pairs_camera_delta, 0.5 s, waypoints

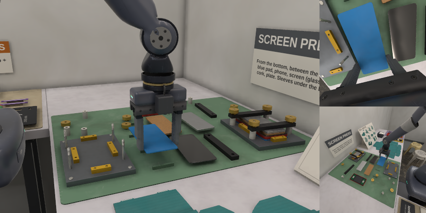R -4 76 622, 0 95 31, 94 -10 34, 71. Base. Camera 320, 1 -95 -31

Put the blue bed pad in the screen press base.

position x=-86 y=-39 z=-29 rotation rx=+0.3 ry=-1.0 rz=-0.1 grip=-6 | base forward=+0 left=+0 turn_left=+0.0
